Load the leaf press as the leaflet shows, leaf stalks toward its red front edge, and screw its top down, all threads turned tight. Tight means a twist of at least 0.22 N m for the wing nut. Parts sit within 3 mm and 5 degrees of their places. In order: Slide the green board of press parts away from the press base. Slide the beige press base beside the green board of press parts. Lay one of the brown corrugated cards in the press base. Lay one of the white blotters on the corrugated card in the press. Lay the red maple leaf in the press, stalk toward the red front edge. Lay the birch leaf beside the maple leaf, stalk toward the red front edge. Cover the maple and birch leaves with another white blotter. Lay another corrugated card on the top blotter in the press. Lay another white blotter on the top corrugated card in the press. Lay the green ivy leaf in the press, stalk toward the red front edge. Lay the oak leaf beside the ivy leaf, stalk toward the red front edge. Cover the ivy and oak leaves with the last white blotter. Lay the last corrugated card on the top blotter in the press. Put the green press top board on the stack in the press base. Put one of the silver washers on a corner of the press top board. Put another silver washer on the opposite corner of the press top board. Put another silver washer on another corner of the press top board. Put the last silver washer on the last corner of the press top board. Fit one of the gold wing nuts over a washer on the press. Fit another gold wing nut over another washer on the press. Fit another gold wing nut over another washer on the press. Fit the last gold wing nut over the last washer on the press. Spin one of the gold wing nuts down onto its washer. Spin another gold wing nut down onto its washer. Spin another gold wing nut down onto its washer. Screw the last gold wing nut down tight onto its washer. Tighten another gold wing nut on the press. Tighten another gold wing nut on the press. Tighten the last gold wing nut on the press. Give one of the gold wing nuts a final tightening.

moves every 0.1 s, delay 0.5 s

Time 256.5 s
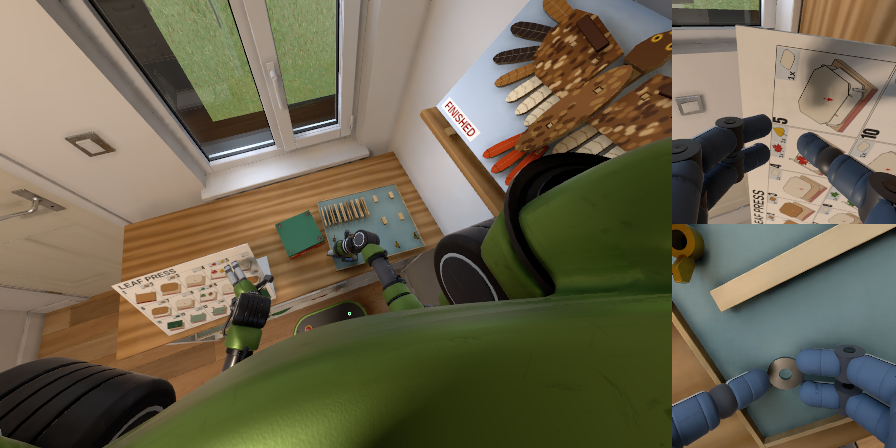C564 R505739327497600501600503492014t500484629i512515630m488515630e552651251 L416679299440537571513592463018t500518646i512483646m488483647e432637181 E480564

Rt500503498i500498498m500498498
hold
R501502499i500497499m500497499
Ri500497499
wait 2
R501499499
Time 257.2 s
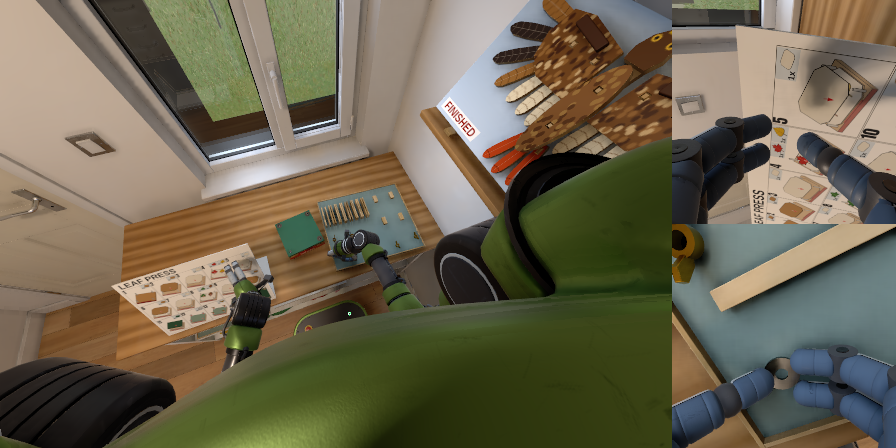C564 R505739327497600501600503492011t500485629i512513631m488513630e552651251 L416679299440537571513592463018t500518646i512483646m488483647e432637181 E480564

R501495499
R501485499
R498474500499498500500
R484468501496488503500
R467467502492477506500
R448469503491469506500
R436472502491466505500
